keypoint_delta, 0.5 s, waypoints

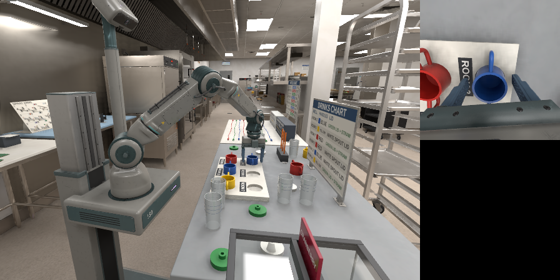R 216 383 1038, -1 100 0, 100 1 -2, 82. Base. Camera 422, 0 26 97, 100 0 0

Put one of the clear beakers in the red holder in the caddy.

R503457482500501503500500497
